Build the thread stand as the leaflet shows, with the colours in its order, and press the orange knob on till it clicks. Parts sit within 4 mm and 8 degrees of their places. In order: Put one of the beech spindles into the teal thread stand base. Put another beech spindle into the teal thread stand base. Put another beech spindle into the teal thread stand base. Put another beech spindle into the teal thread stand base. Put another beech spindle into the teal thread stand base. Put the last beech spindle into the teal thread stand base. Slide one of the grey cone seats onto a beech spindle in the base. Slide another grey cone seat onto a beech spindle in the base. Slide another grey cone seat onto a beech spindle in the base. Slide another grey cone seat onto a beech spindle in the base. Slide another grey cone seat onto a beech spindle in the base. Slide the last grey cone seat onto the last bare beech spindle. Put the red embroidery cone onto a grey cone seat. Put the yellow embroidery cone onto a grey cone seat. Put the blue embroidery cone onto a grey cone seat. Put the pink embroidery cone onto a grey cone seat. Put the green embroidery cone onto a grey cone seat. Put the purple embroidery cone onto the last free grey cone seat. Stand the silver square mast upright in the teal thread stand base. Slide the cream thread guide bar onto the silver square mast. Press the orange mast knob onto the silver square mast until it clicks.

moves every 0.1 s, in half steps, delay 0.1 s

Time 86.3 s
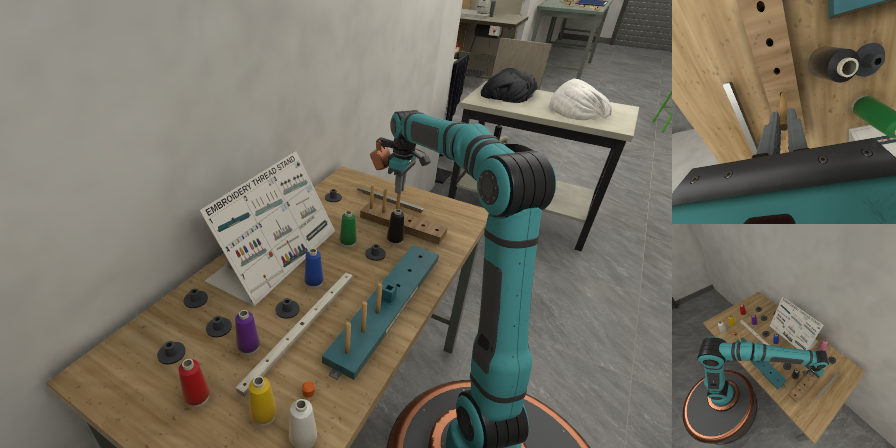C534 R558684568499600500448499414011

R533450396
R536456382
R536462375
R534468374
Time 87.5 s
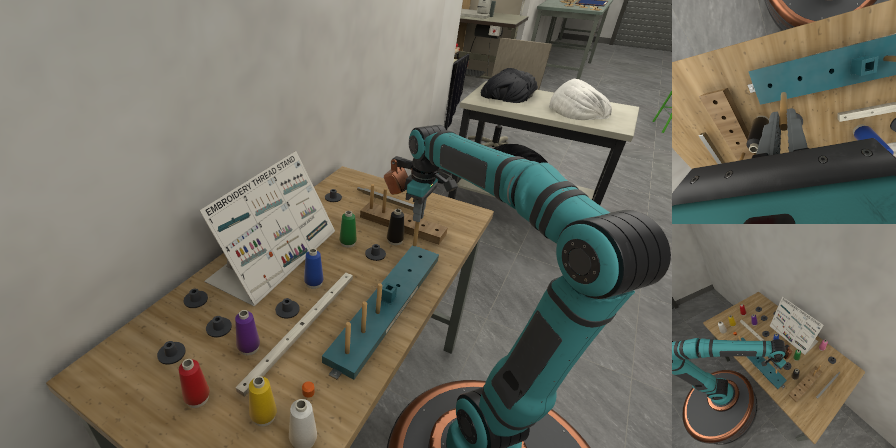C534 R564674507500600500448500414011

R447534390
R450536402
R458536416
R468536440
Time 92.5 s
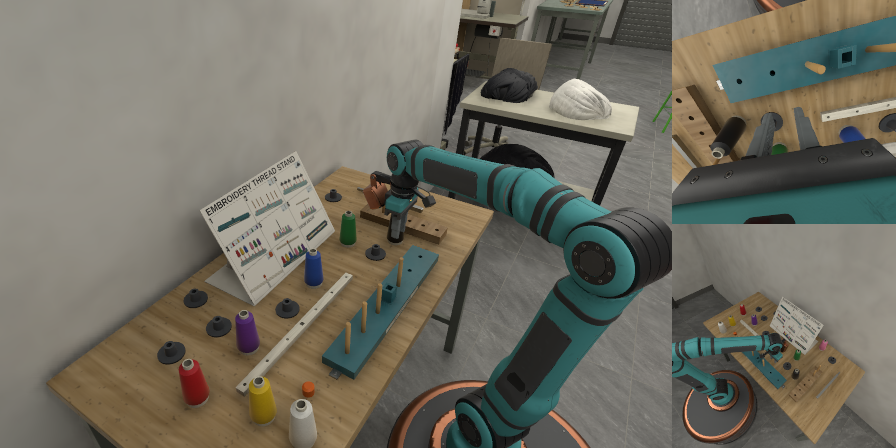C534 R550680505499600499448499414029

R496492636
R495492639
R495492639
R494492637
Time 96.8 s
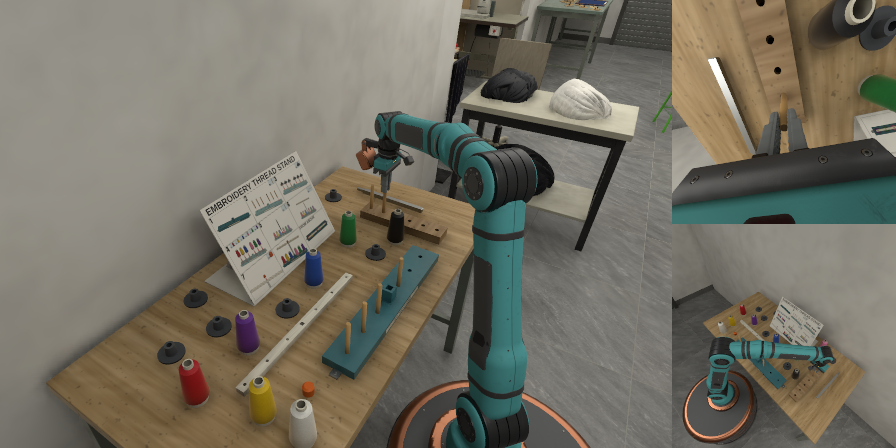C534 R547688576500600500448500415011

R488444416
R484452393
R483458379
R486468373
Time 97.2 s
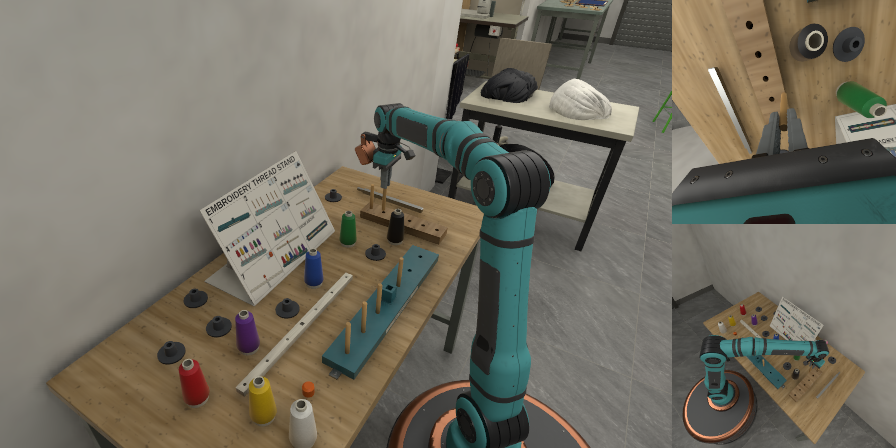C534 R545679565500600500448501414011

R495478369
R507486369
R521494370
R530502372
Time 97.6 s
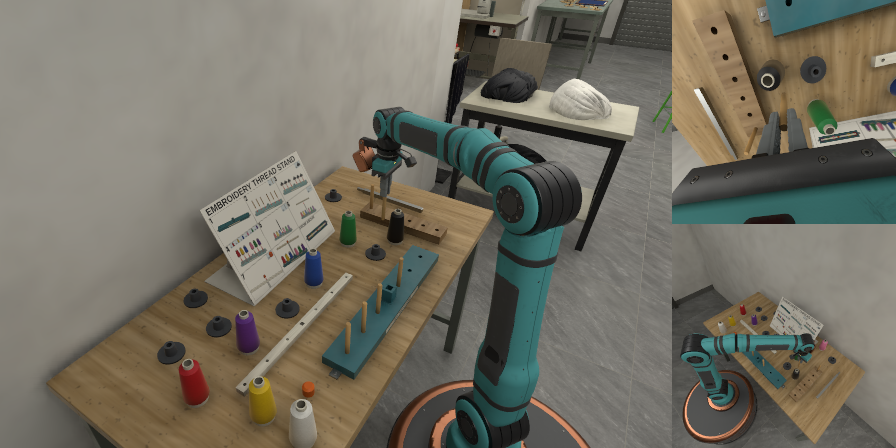C534 R544675543500600501448501414011

R541510375
R547518378
R553522383
R553526388
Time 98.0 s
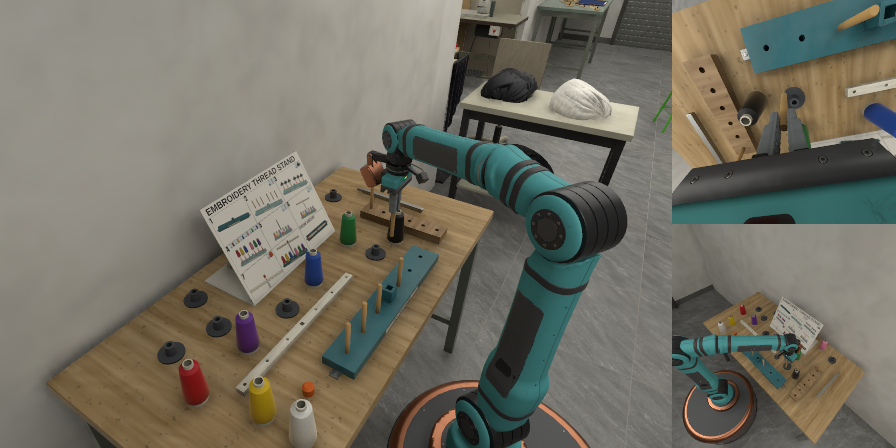C534 R550676522500600501448501415011

R549528400
R544532415
R532532438
R522530459
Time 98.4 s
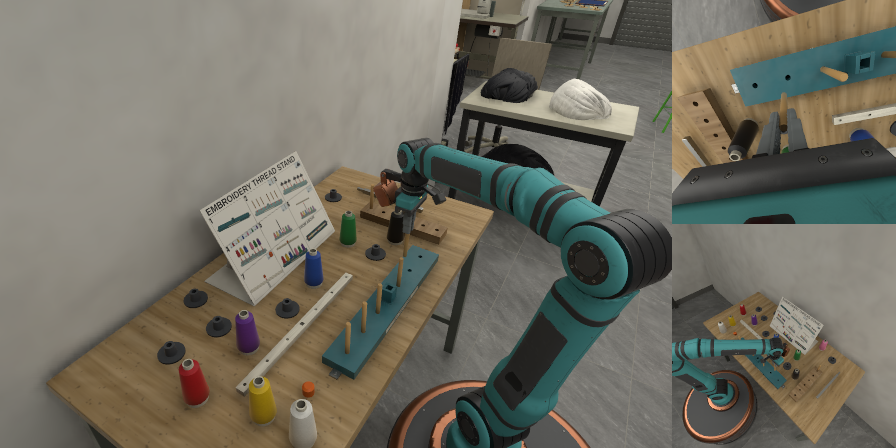C534 R559681504500600501448500415011

R511522479
R504514491
R501506497
R502502499
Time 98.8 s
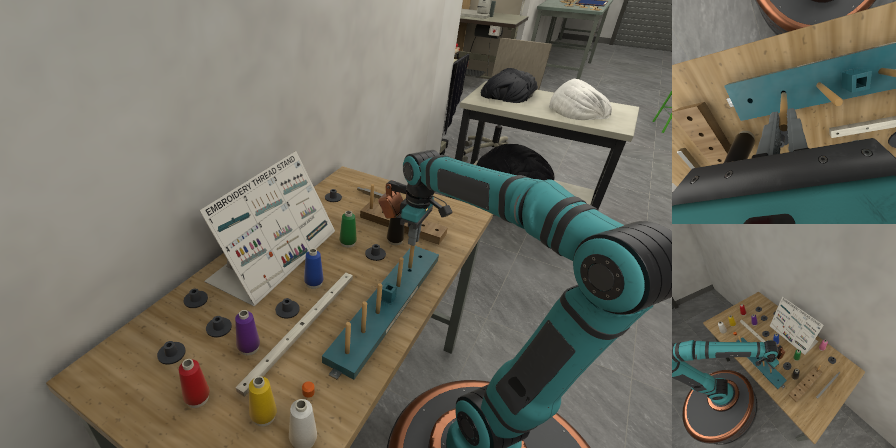C534 R561686499500600500448500415011

hold
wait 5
R500498500
hold
hold
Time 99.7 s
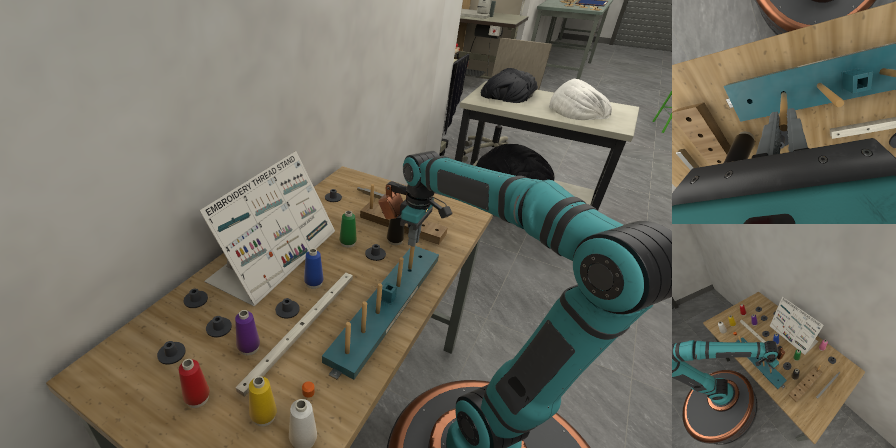C534 R561687499500600500448500415011

R502500499
R502502499
R502506499
R502506499
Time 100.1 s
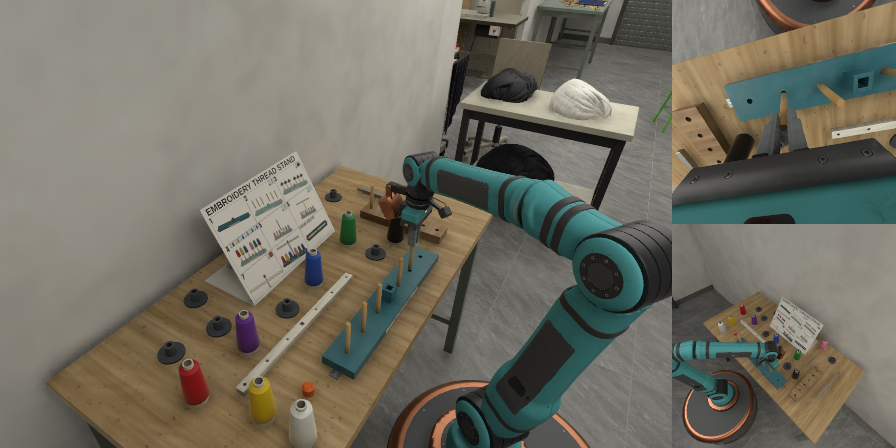C534 R561687499500600500448500415011

R502508499
R502508499
R502510499
R502512499
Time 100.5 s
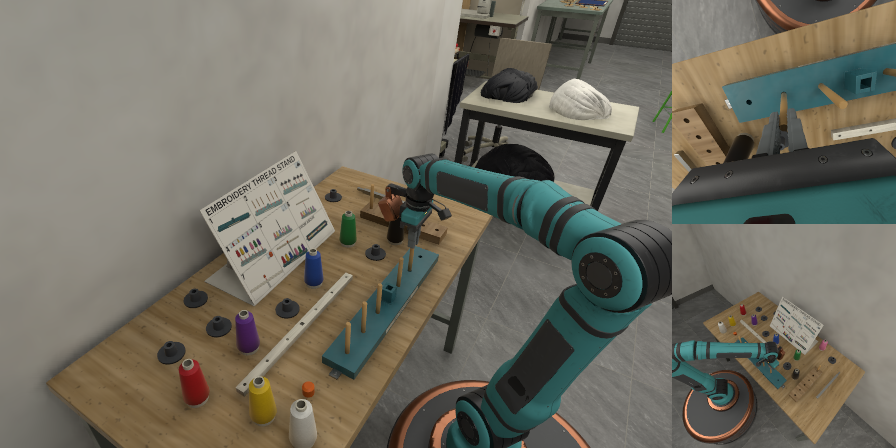C534 R561689499500600500448500415011

R502512499
R502512499
R502512499
R502512499
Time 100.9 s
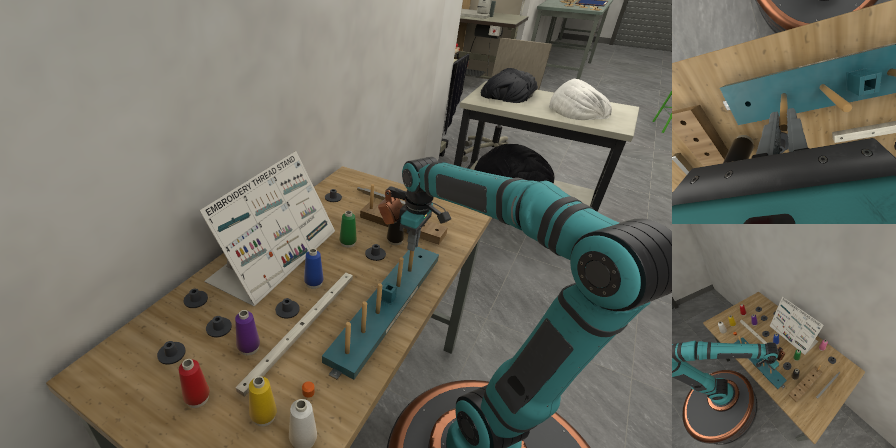C534 R561691499500600500448500415011

R501512497
R501510497
R501508497500500500515
R502504499
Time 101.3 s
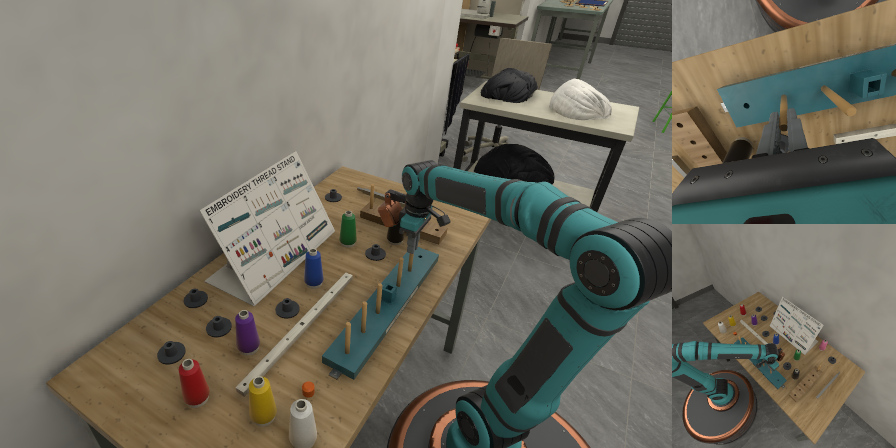C534 R561693499500600500448500415011

hold
hold
hold
hold
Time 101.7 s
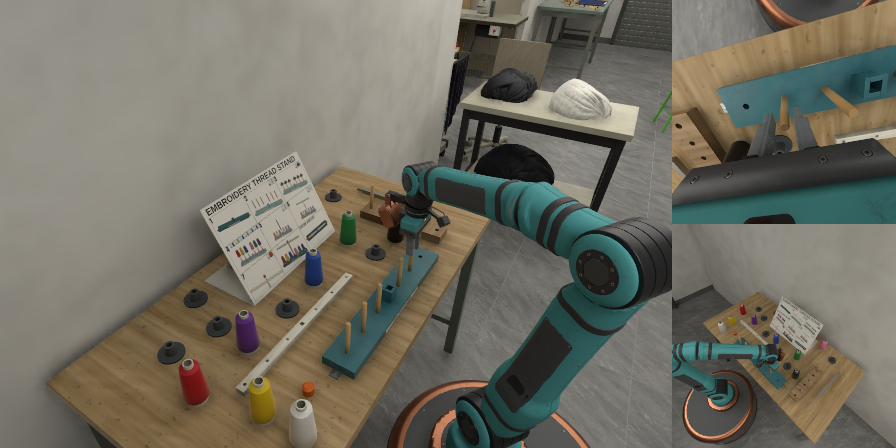C534 R561694499500600500448500415026

hold
hold
hold
hold
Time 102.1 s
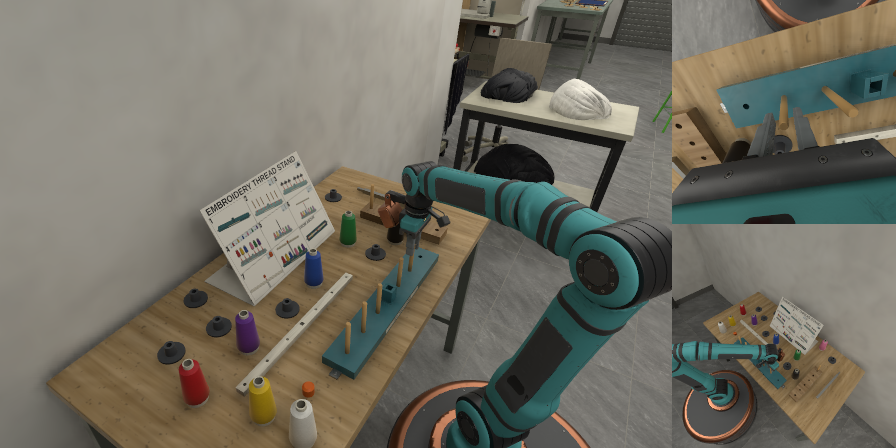C534 R561694499500600500448500415026

R502484499
R502470499
R500450500
R498440508
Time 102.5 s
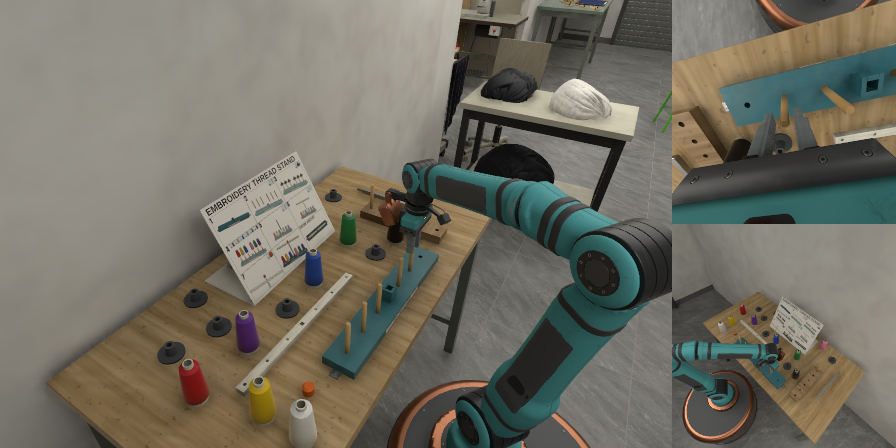C534 R561691499500600500448500415026

R491442531
R483454560
R473470589
R467482611500500500503
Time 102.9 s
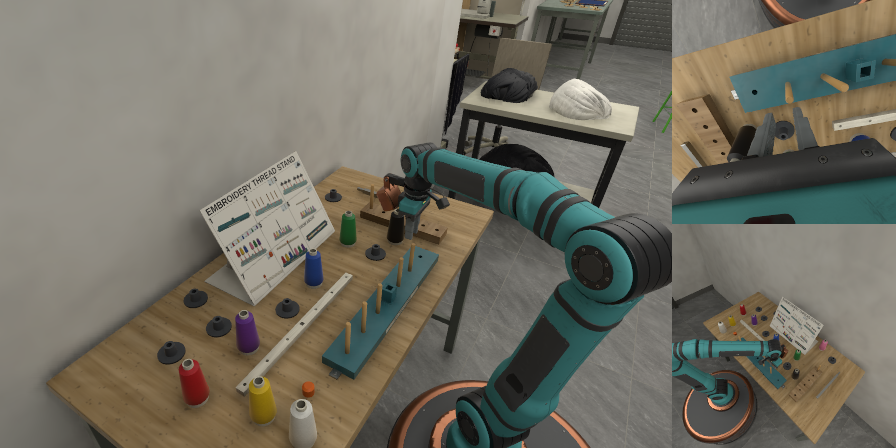C534 R559682505500600500448500414026

R464492622
R465498627
R464498625501500502500
R464496625501500502503
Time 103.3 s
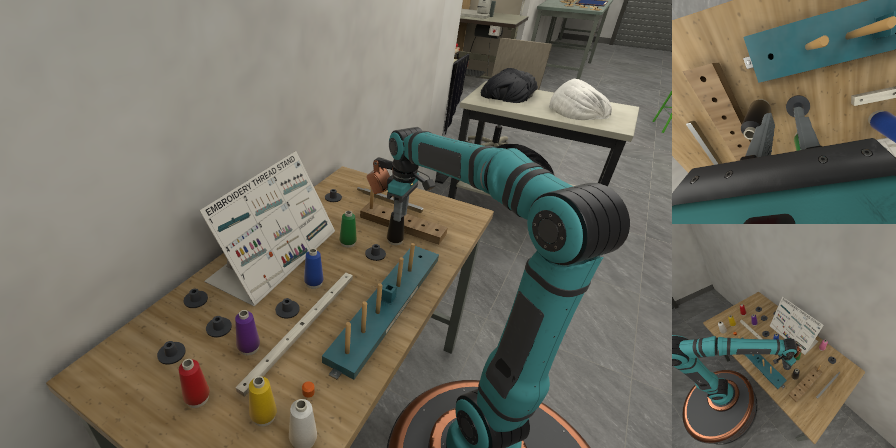C534 R553681526500600500448500415029

R463494623
R464494625
R463492623
R464488625
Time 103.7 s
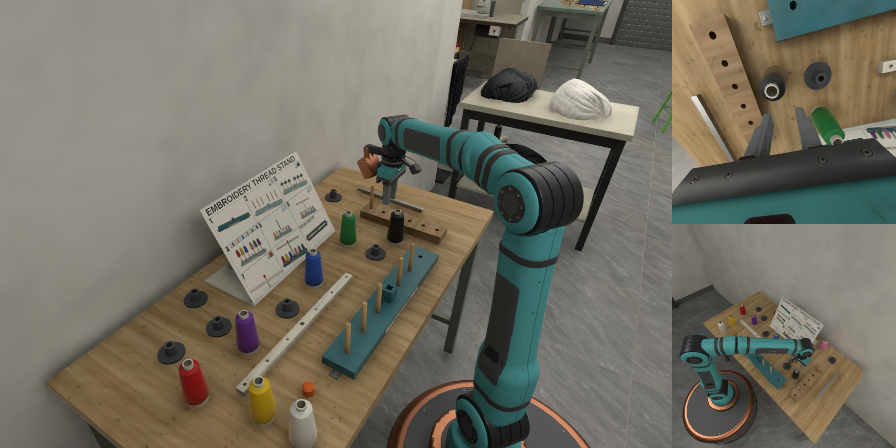C534 R546680548500600500448499415032

R463486623
R465488620
R468494609
R473498594
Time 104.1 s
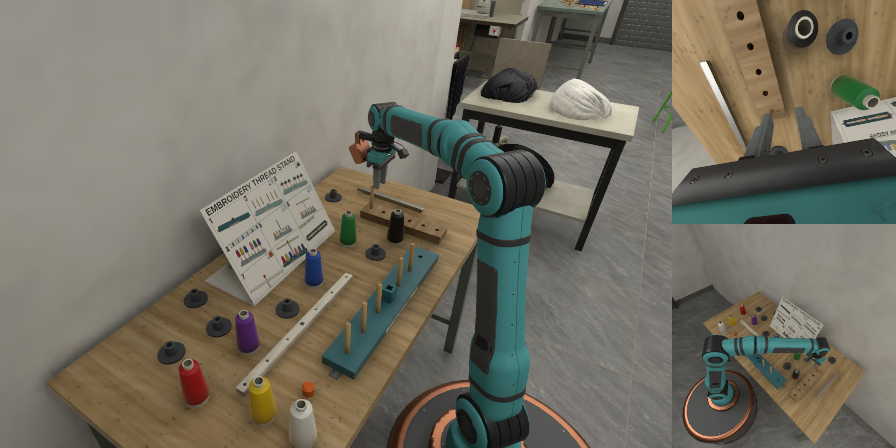C534 R541679567500600500448499415032

R480506571
R485512549
R493514523
R496512509
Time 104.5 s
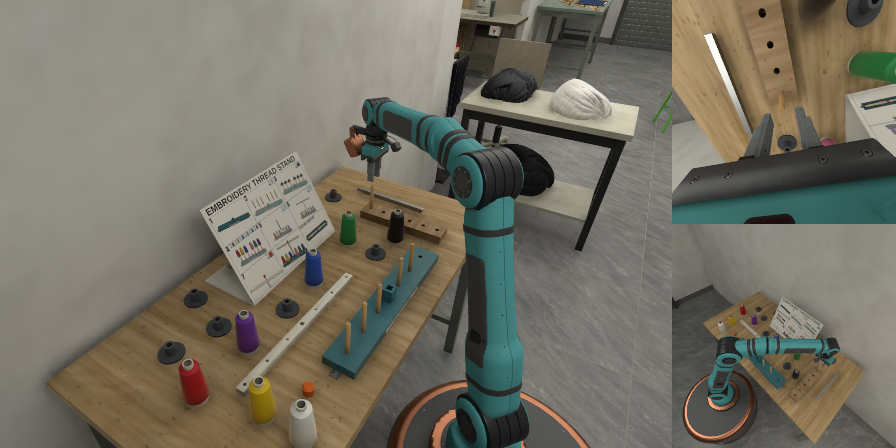C534 R537680582500600500448500415032

hold
hold
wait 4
R500496496
hold
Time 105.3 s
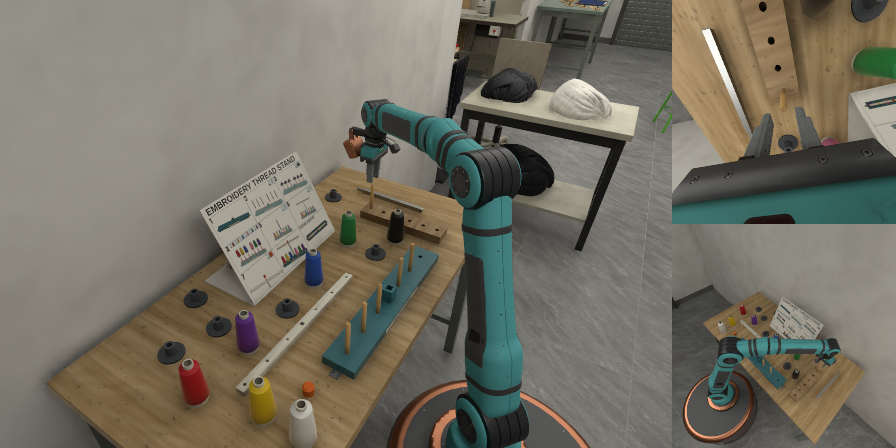C534 R536682583500600500448500415032

hold
hold
hold
R503510498
R503526498
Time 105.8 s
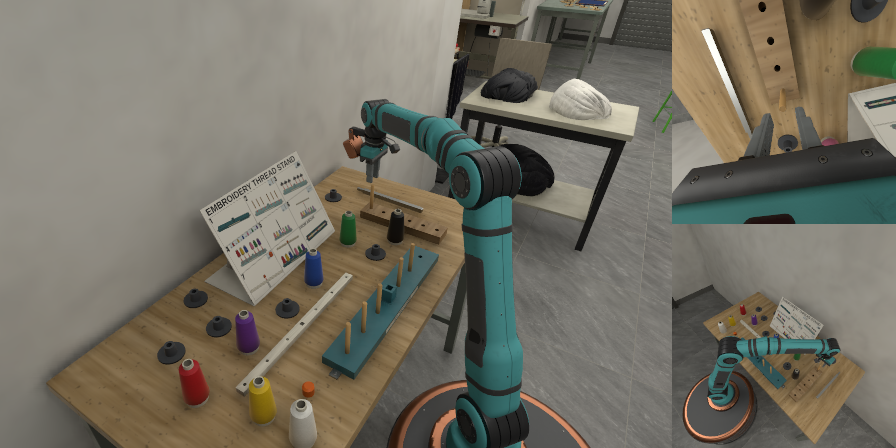C534 R536682583500600500448500415032

R503546498502500499500
R503556498
R502550499
R501534497
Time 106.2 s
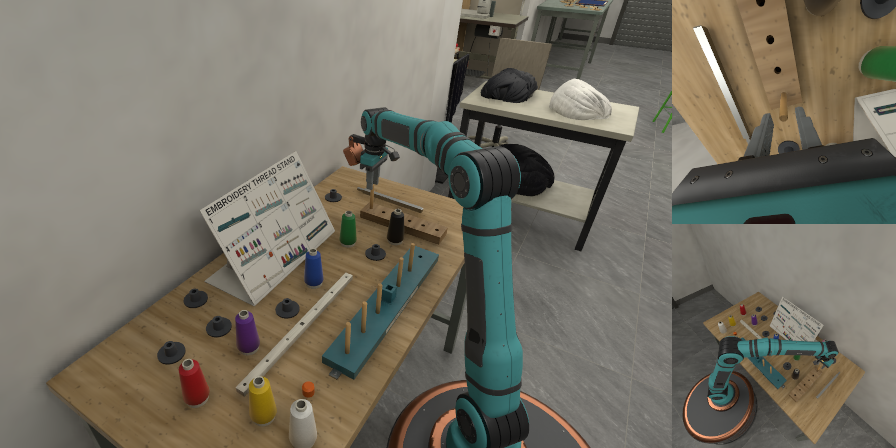C534 R536689583500600501448500415032

R501516497
hold
hold
R502498499500500500468
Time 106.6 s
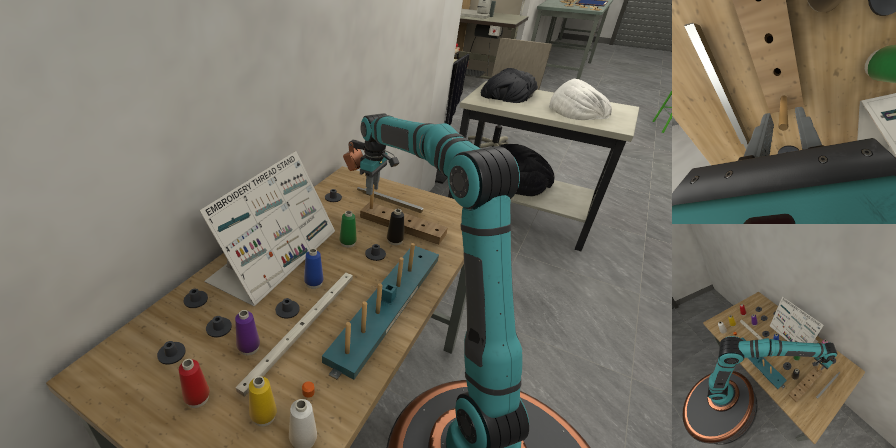C534 R537693583500600501448501415032

hold
hold
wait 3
R501484497
R501468497
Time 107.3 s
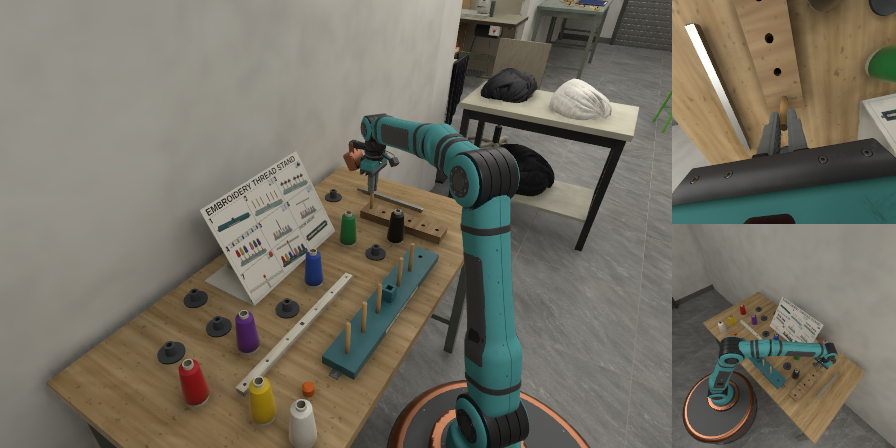C534 R537694583500600501448500415011

R501448495
R503436489
R505424466
R510418440
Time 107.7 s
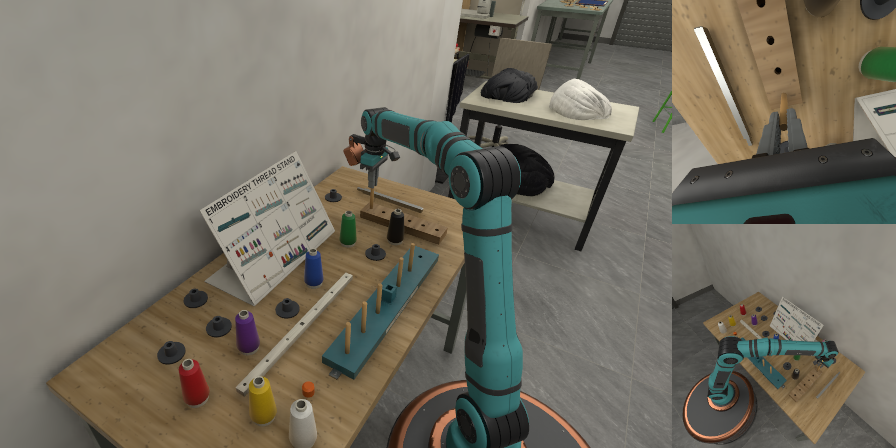C534 R537687583500600501448501415011

R514414412
R518418395
R522426386
R526434381
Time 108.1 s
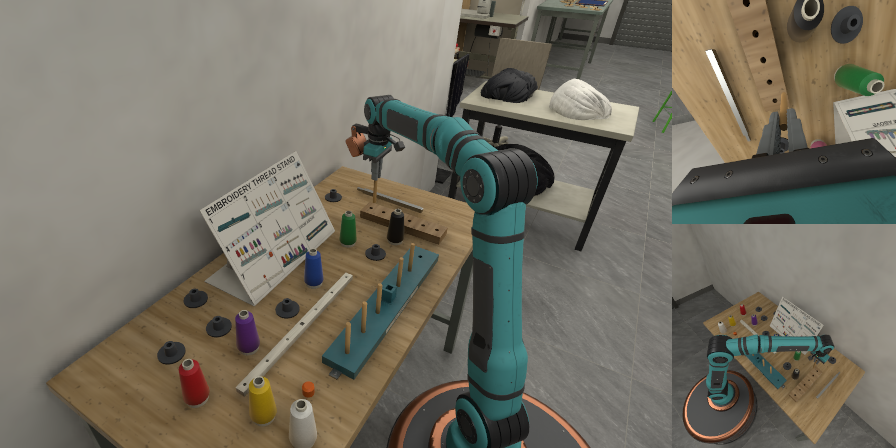C534 R539673570500600501448501414011

R536448378
R544462377
R558482380
R567500384
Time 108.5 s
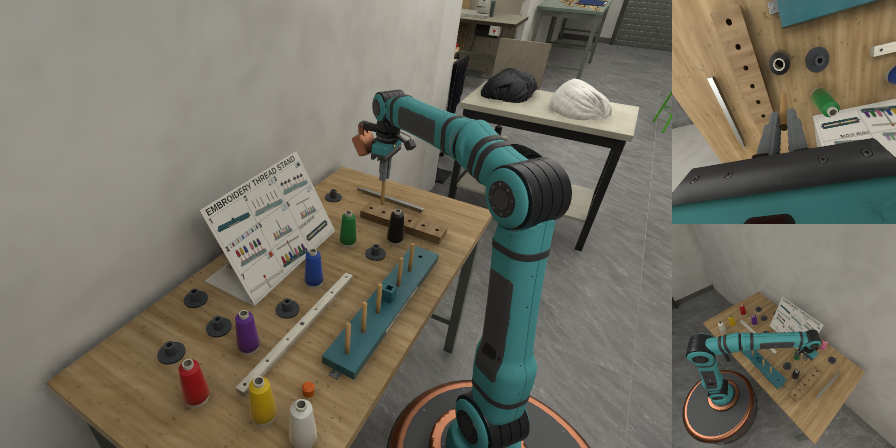C534 R544664550500600501448501415011

R577520392
R581536399
R585552408
R582562415500500500500
